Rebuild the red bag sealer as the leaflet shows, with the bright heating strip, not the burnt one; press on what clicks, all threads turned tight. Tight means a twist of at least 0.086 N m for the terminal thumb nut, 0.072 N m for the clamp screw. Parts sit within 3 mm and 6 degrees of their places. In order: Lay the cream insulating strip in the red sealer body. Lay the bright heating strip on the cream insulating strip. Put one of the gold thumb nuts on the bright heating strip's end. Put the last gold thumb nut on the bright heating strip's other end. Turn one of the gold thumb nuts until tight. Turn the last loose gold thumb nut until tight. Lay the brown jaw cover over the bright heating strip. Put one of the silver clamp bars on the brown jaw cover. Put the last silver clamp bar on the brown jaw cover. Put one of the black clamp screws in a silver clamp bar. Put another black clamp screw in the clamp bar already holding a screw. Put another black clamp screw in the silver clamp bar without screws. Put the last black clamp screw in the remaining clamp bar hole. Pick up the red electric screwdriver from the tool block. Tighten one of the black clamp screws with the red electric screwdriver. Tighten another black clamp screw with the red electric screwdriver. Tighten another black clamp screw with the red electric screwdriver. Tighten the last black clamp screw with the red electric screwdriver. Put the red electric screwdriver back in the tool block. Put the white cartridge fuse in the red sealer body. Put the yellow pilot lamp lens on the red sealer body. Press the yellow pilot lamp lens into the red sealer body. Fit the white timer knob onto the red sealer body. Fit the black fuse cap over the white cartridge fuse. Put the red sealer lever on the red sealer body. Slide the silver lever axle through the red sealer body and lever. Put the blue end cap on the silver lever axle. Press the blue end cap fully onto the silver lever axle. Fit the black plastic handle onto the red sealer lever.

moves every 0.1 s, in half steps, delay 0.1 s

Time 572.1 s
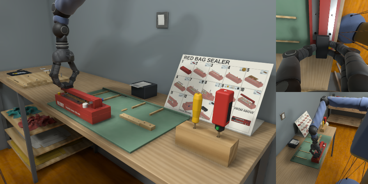C517 R406564514500600498429498430033t500472675i515528677m485527677e476435448

R497496499
R496492500
R496490500
R496486500
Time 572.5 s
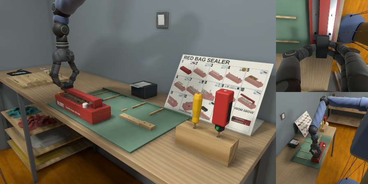C517 R406563514500600498429498430033t500472676i515528678m485527678e477434448

R496486500
hold
hold
hold
R496500502
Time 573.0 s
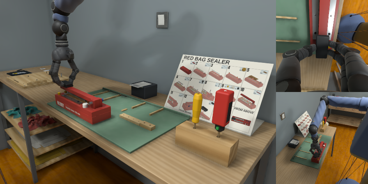C517 R406562514500600498429498430033t500472676i515528678m485527678e477433448

R496504502
R496506502
R496504502
hold
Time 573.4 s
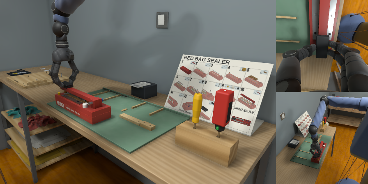C517 R406563514500600498429498430033t500472676i515528678m485527678e476434448

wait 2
Rt500515495i500487496m500488496
Rt500501500i500499500m500499500
Rt500499500i500501500m500501500
R498498501t500498500i500503500m500503500
Rt500497500i500504500m500503500
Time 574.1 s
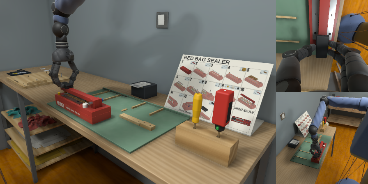C517 R406564514500600498429498430038t500469676i515530678m485530678e476434448

Rt500494500i500507500m500507500
Rt500493500
Rt500496500
Rt500498500
